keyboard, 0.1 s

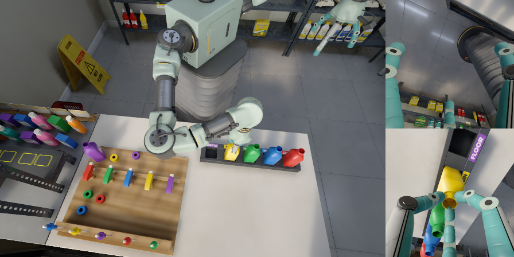R 168 721 322, 1 100 -1, 32 1 95, 20, tips 0 -18 146, 15 9 146, -17 10 146. L 494 463 622, 0 100 0, -69 0 -72, 142, tips 0 82 147, 71 -41 147, -71 -41 147. Base. Camera 879, -1 88 48, 100 1 0

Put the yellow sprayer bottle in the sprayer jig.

R> r8 z5 thumb 0 -1 0 index 1 1 0 middle -1 1 0
